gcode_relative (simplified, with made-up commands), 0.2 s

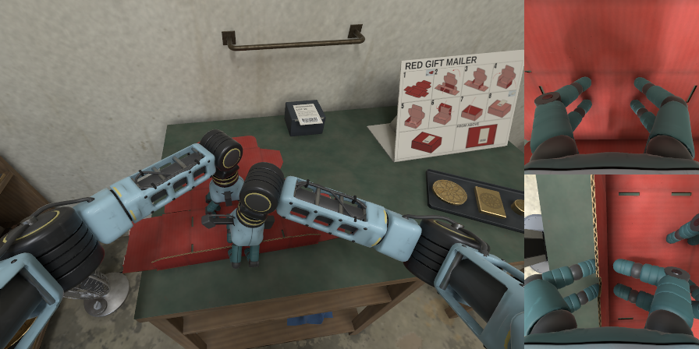R 406 8 40, 3 26 -96, 100 3 4, 14, tips 19 -20 109, 19 10 109, -19 10 109, -19 -20 109. L 523 17 17, 0 0 -100, 2 -100 0, 56, tips 19 38 131, 19 -35 131, -19 -38 131, -19 36 131. Base. Camera 128 -11 593, 66 -9 -74, -14 -99 0

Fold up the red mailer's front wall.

T1 G91 G1 X0.0 Y0.0 Z0.0 A0.0 B0.0 C0.0 S8.5
T1 M100 (index) 0.0 -2.9 0.0
T1 M100 (middle) 0.0 -2.0 0.0
T2 G91 G1 X0.0 Y0.0 Z0.0 A0.0 B0.0 C0.0 S62.3
T2 M100 (index) 0.0 -1.2 0.3
